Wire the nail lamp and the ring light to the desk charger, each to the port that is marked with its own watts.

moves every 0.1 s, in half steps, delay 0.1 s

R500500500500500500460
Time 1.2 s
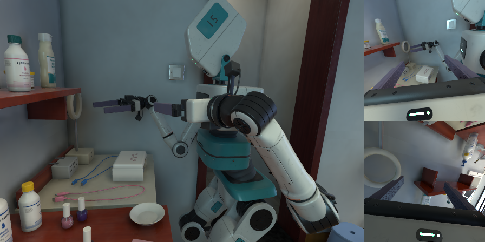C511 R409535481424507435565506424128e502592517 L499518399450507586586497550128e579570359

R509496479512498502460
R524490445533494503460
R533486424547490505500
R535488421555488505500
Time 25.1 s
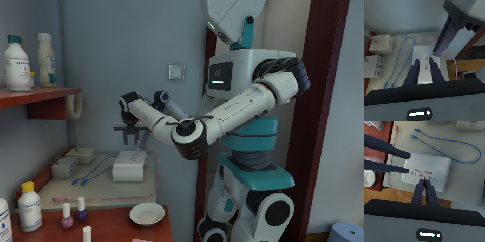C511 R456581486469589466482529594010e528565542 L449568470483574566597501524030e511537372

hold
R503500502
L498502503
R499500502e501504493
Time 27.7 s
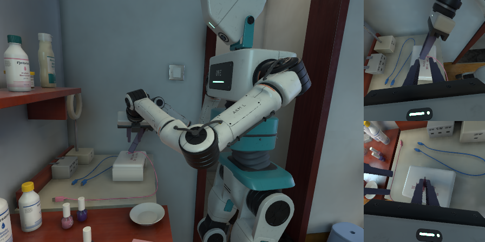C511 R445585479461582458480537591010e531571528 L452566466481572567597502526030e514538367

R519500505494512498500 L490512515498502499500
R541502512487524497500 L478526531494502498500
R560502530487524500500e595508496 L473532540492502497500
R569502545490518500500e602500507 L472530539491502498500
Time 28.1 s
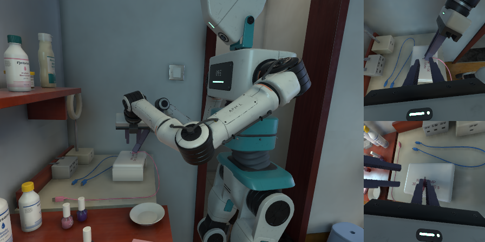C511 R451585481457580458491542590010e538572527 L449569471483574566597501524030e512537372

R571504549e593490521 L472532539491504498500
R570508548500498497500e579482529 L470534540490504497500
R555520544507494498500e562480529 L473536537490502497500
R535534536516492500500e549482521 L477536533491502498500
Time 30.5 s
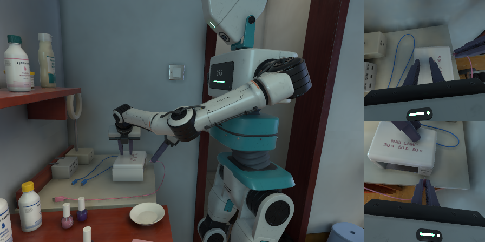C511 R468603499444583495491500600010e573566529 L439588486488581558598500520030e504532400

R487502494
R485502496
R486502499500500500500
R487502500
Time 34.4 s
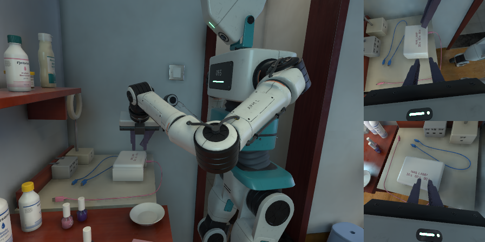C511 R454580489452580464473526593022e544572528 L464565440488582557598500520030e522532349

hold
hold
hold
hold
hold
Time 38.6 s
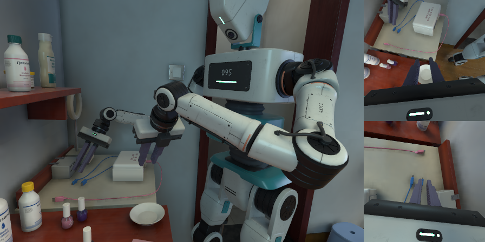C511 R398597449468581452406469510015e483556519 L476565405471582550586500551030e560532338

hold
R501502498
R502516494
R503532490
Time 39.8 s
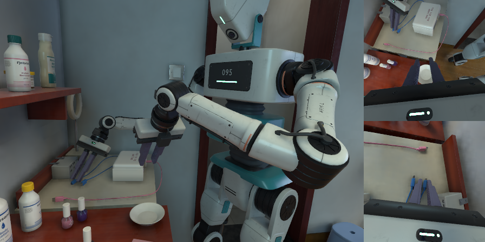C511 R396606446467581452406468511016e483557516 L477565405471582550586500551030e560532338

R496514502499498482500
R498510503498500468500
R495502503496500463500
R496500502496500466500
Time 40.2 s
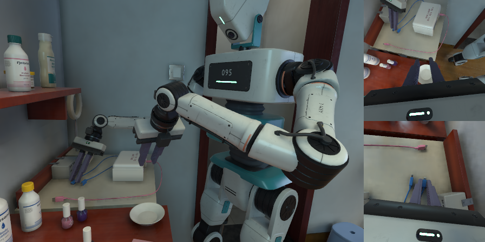C511 R395608447484585449401487510013e475551510 L476565405471582550586500551030e560532338

R499502502499500476500
R500504500500500487500
hold
R500504500501500498500
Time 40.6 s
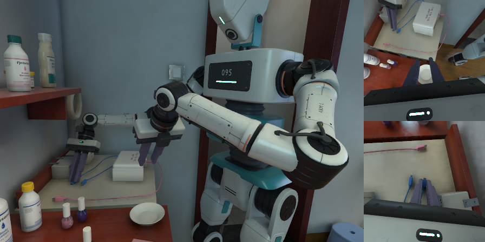C511 R395608447494585448401499510013e470547506 L476565405471582550586500551030e560532338

hold
R500504500501500498493
R500504500500500500493
R500504500500500500493
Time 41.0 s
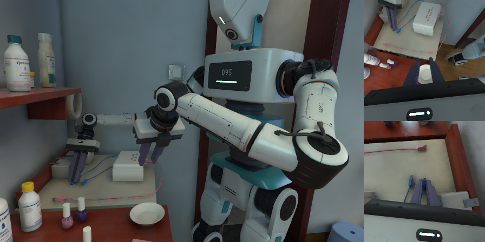C511 R395608447495586448401500510013e469546505 L476565405471582550586500551030e560532338

hold
hold
hold
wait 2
R501480518500510500500
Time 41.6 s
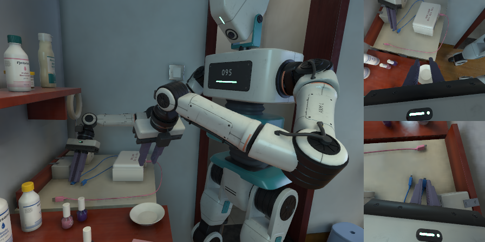C511 R395608447495585448401500510012e469546505 L477565405471582550586500551030e560532338

R502458540500520500500
R503460564500534500500
R507478577501546498500
R508492580500552500500e560534560
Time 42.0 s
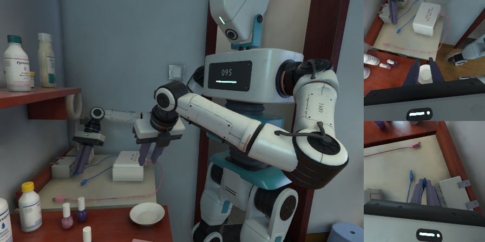C511 R395601457485586451405500530012e474550514 L476565405471582550586500551030e560532338

R509496579500552500500
R509500576498552499500
R507500575501552498500
R507502575501552498500
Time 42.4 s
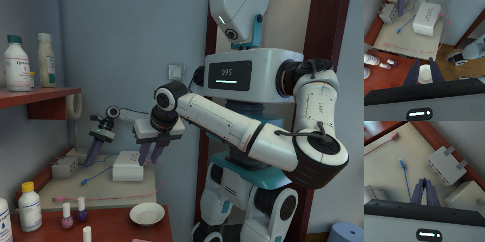C511 R397600474467586461424500565012e487556526 L476565405471582550586500551030e560532338

R507502575501552498500
R503502577501552498500
R497500582500552500500
R486502586500552500500
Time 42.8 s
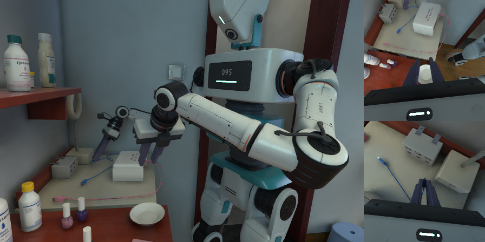C511 R398600491455586477454500589012e497559531 L476565405471582550586500551030e560532338

R477504584501546498500
R475510567501530498500
R479514549503514500500
R488508528
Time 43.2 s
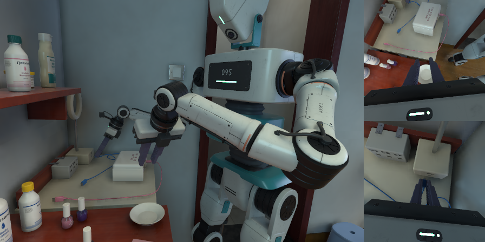C511 R393602508451587491482500598012e498560531 L476565405471582550586500551030e560532338

hold
R501502498500500500500
hold
hold
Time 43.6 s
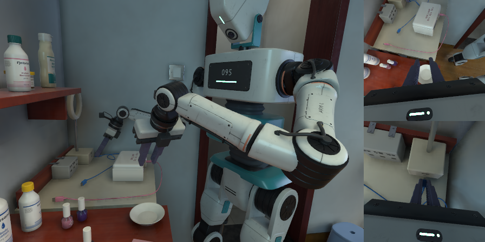C511 R393603509451586491482500598012e498560532 L476565405471582550586500551030e560532338

R500500500
R498500499499500502500
R494498495498502503500
R489498494499504504500
R488500496
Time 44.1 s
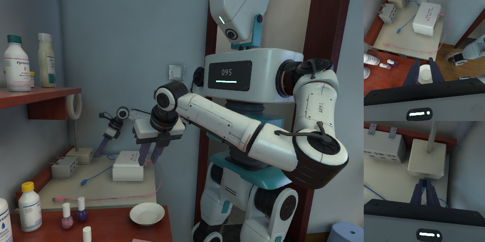C511 R392603508449585491484500599012e498560531 L476565405471582550586500551030e560532338

R488500498500500500500
R488498498
R486500499
R481500498
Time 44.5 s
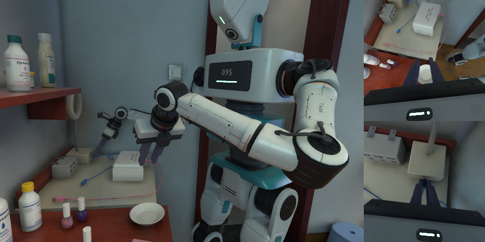C511 R390603508450586491484501599012e496560530 L477565405471582550586500551030e560532338

R480500497
R480500497
hold
hold
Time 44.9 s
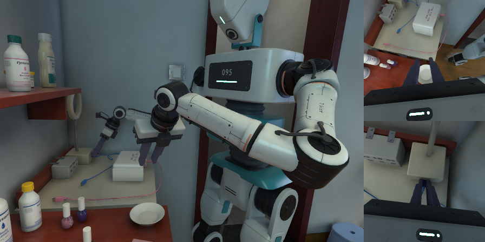C511 R389603508450586491484500599012e495559529 L477565405471582550586500551030e560532338

R496500499
R503500500
hold
R503498500
hold
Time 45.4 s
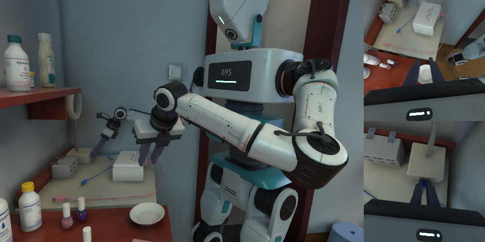C511 R389603508449585491484500599012e496560530 L476565405471582550586500551030e560532338

hold
R503498500500500500510
R503498500500500500507
hold
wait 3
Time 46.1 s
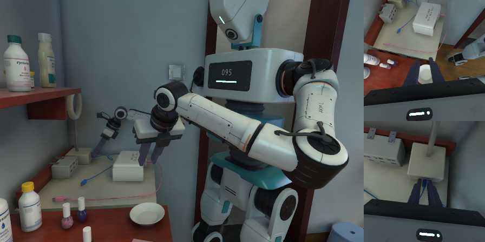C511 R390602508449585491484500599019e496560530 L476565405471582550586500551030e560532338

R508486493500498500500
R518460481502494501500
R519448457505482504500
R513456426509464505500e487496497
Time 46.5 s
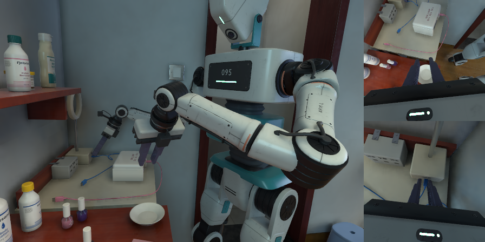C511 R392597505448585490480499598019e497559531 L476565405471582550586500551030e560532338

R504472408511452506500
R498486406512448507500
R495494409511446509500
R494498414509446507500
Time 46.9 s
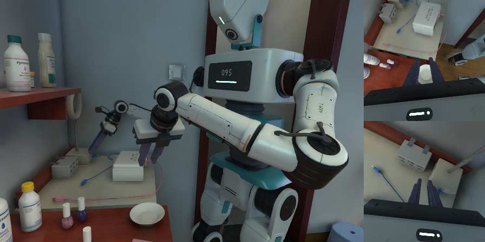C511 R393592486449584480448489584019e491557529 L476565405471582550586500551030e560532338

R498500416509446507500
R502500417511448509500
R515500417511448509500
R531500420511448509500
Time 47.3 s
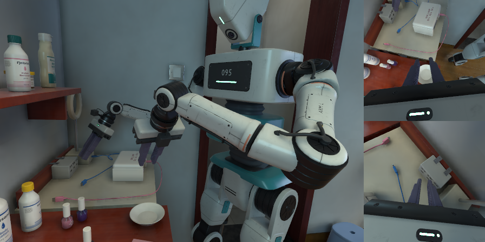C511 R392592470454583469422480560019e486555527 L476565405471582550586500551030e560532338

R547502428511448509500
R565506437509450507500
R562516447509460505500
R543526452506472502500e507512485
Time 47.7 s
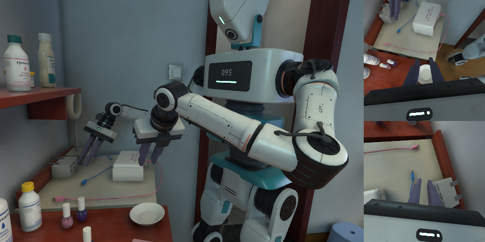C511 R404593452464584459407470520019e484554526 L476565405471582550586500551030e560532338

R521522463502484501500
R506512482
R500502497
hold
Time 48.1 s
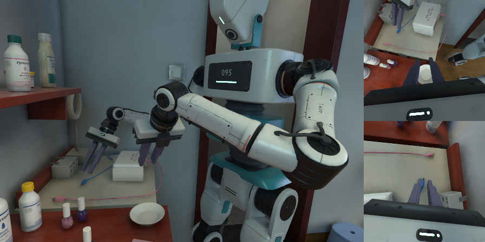C511 R408596446468585458405469510019e485555524 L476565405471582550586500551030e560532338

hold
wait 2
R500500503
hold
hold
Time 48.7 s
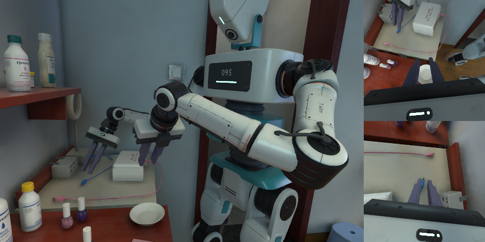C511 R408596446468585457405469511019e485555524 L476565405471582550586500551030e560532338

hold
R500516500
R503532500502500501500
R503538500
R501532498
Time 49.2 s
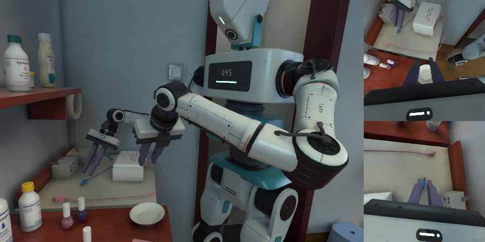C511 R408601446467585458406469510019e486557524 L476565405471582550586500551030e560532338

R502530497
R501528496
R492516497
R487516500
